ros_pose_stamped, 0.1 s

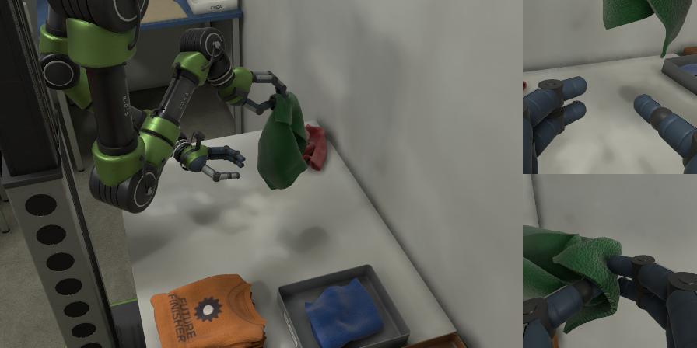R 450 -24 410, 91 0 -41, 41 14 90, 0, tips 0 -7 141, 12 6 143, -12 10 145. L 359 48 153, 88 -46 -16, -46 -89 0, 40, tips 0 29 145, 12 -28 147, -12 -28 147. Base. Camera 61 -1103 1152, 23 72 -65, 95 -30 0
right_pose: {position: {x: 0.4499, y: -0.0242, z: 0.4103}, orientation: {x: 0.553, y: 0.634, z: 0.355, w: 0.408}}
right_gripper: {position: 0.0000}
right_thumb: {thumb_x: 0.0000, thumb_y: -0.0071, thumb_z: 0.1413}
right_index: {index_x: 0.0115, index_y: 0.0063, index_z: 0.1433}
right_middle: {middle_x: -0.0115, middle_y: 0.0101, middle_z: 0.1452}
left_pose: {position: {x: 0.3589, y: 0.0480, z: 0.1530}, orientation: {x: 0.740, y: -0.182, z: 0.629, w: 0.154}}
left_gripper: {position: 0.0397}
left_thumb: {thumb_x: 0.0000, thumb_y: 0.0292, thumb_z: 0.1452}
left_index: {index_x: 0.0115, index_y: -0.0276, index_z: 0.1470}
left_middle: {middle_x: -0.0115, middle_y: -0.0276, middle_z: 0.1470}
base: {forward: 0.0000, left: 0.0000, turn_left: 0.000}

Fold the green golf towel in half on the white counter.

right_pose: {position: {x: 0.4496, y: -0.0242, z: 0.4104}, orientation: {x: 0.553, y: 0.634, z: 0.355, w: 0.408}}
right_thumb: {thumb_x: 0.0000, thumb_y: 0.0141, thumb_z: 0.1285}
right_index: {index_x: 0.0115, index_y: -0.0096, index_z: 0.1351}
right_middle: {middle_x: -0.0115, middle_y: -0.0105, middle_z: 0.1348}
left_pose: {position: {x: 0.3596, y: 0.0417, z: 0.1546}, orientation: {x: 0.738, y: -0.188, z: 0.628, w: 0.159}}
left_index: {index_x: 0.0115, index_y: -0.0277, index_z: 0.1469}
left_middle: {middle_x: -0.0115, middle_y: -0.0277, middle_z: 0.1470}
